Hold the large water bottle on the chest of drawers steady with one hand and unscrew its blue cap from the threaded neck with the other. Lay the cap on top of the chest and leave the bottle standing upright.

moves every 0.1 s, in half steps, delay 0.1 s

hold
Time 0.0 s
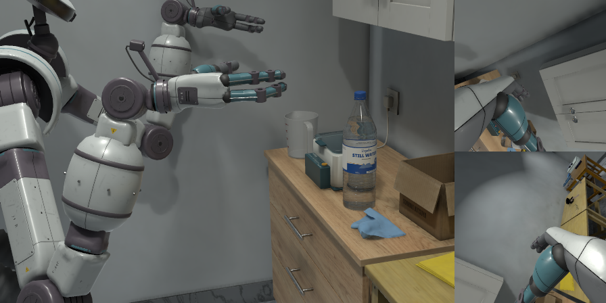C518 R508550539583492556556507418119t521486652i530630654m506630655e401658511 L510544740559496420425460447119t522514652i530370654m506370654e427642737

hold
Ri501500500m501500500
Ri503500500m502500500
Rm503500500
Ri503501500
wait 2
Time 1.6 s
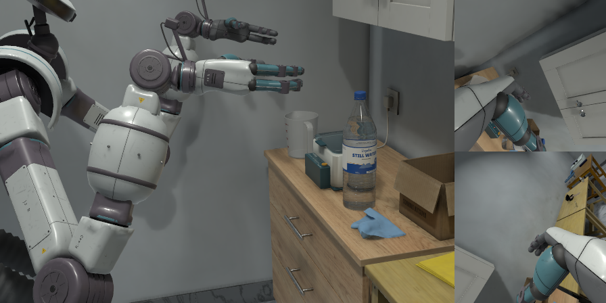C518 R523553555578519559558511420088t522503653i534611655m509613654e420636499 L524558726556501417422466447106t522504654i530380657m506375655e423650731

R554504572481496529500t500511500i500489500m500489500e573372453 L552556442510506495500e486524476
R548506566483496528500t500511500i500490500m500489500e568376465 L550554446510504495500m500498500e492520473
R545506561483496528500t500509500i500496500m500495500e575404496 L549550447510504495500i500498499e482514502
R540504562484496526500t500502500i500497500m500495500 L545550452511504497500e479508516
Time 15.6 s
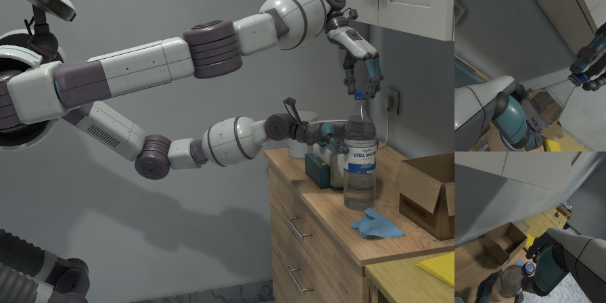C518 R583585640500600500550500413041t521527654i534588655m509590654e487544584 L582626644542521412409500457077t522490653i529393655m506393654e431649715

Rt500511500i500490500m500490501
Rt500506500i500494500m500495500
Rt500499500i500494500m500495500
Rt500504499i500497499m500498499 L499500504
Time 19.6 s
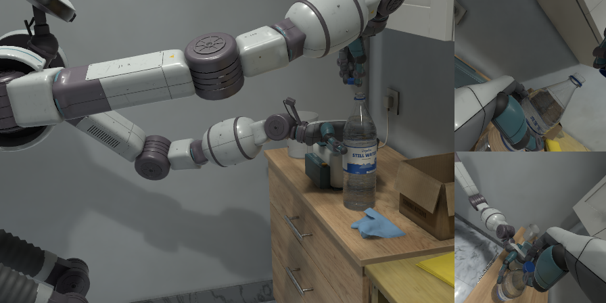C518 R576576633503600501477499597022t521536653i534579655m509578654e488554566 L582626644542521412410500457088t522497653i530389655m506389655e431649715

R434530433506484497500 Lt499511500i500489500m500489500
R441558437506482497500m499493497e472564389 L500500500t500510500m500490500
R456584453506482497500e474562416 Lt500509499i500492500m500491500
R474604475506486497500e482564445 L501502501
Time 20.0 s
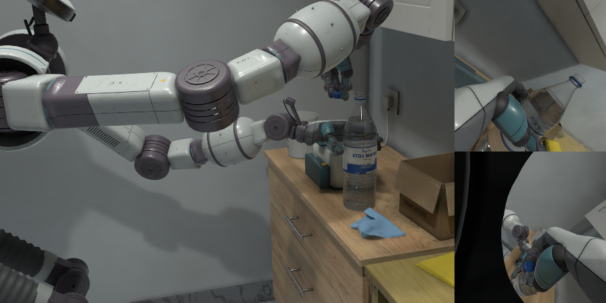C518 R564586621507600505466498594022t521536653i534579655m508578654e483566543 L582626644542521412410500457114t521510653i530376655m506375655e431649715

R490612490504488498500t502518495i498489497e486564471 L500500503i500496500
R499614499504490498500e492558488 L495496514
R500612500504490498500t502514497i499491498m500495499e494554495 L487492529
R500610500503490497500t502513497e493552496 L475482556503498503500
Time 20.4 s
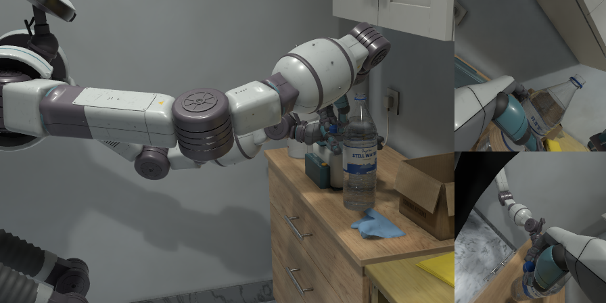C518 R563609620508599508459496591022t521536653i534579655m508578654e481578539 L581626647542521412410500457119t521512652i530372654m506372655e430649717

R499610501503490497500e494552500 L465474576506498503500
R500610503503492497500t502512497i498492497m500495498e494552503 L458466592509498503500
R502608504503492497500t502511498m500496498e493550507 L457462594510500504500
R504604504500494497500e495546512 L465466576509500505500
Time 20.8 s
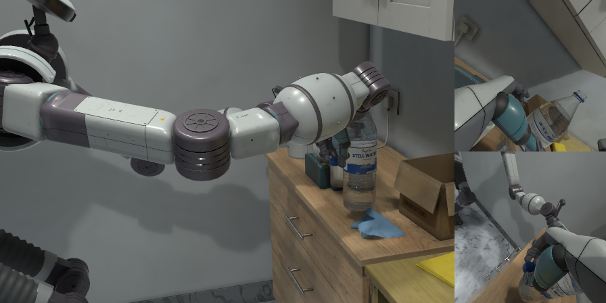C518 R563631621510599511453495588022t521536653i534579655m508578654e479588539 L573620664543527414410500456119t521512652i530372654m506372655e424649730

R504602504500494497500e496544516 L472476553507500504500
R504598504501496499500t501513496e496544519 L485490525
R507592507e497538521 L496496510501500501500
R507582507501498499500t501514496e499532521
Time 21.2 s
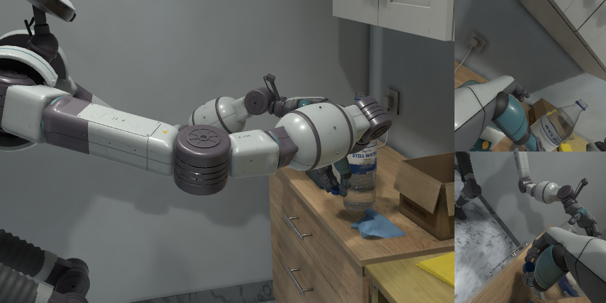C518 R565651622510599512450495587022t521536653i533579654m508578654e479597543 L569617671543530415411500455119t521512652i530372654m506372655e422647737

R504568507t502515496i499491498m500495498
R503548503t502519495i499489497m500493497 L500498500
R503528503i499488497m500492497
R501514501
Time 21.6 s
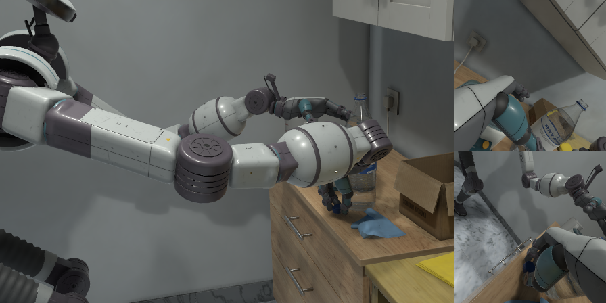C518 R565662623510599512450495586021t521536653i534579655m508578654e479601547 L569617671542530415411500455119t521512652i530372654m506372655e422647737

Rt502514497i498491497m500495498
Rt502513497
hold
Rt502513497i498492498m500496498
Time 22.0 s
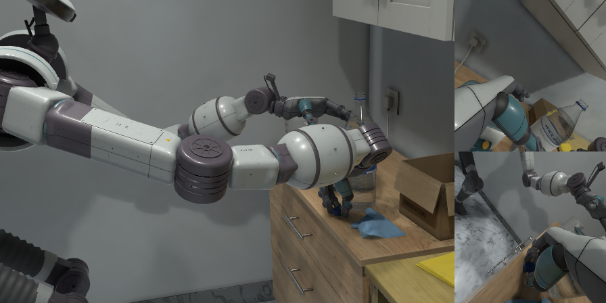C518 R565663623511599512450495586022t521536653i534579654m508578654e479601547 L569617671542530415411500455119t521512652i530372654m506372655e422647737

hold
R500502500
R500504500
R500508500
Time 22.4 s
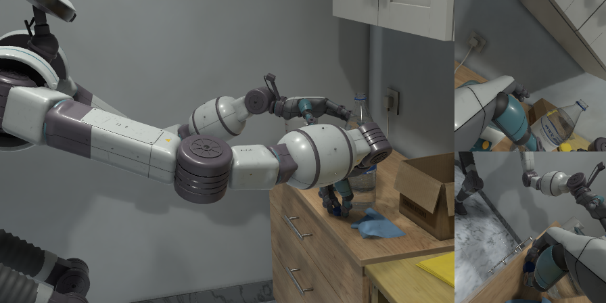C518 R565663623511599512450495586022t521536653i533579655m508578654e479602547 L569617671542530415411500455119t521512652i530372654m506372655e422647737

R500510500
R500510500
R500510500
R500500500t502515496i499490497m500495498
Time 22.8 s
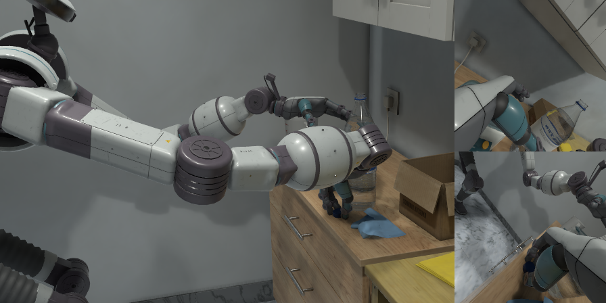C518 R565664623511599512450495586022t521536653i533579655m508578654e479602547 L569616671542530415411500455119t521512652i530372654m506372655e422647737

hold
hold
hold
hold
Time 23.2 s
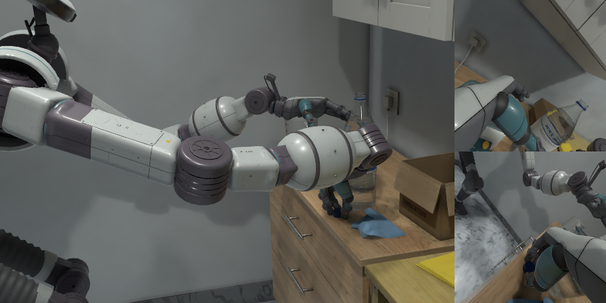C518 R565664623511599512450495586022t521536653i534579655m509578654e479602547 L569617671542530415411500455119t521512652i530372654m506372655e422647737

hold
Rt501507498i499495498m500497499
Rt499500500i500499500m500499500
Rt500499500i500501500m500501500
hold
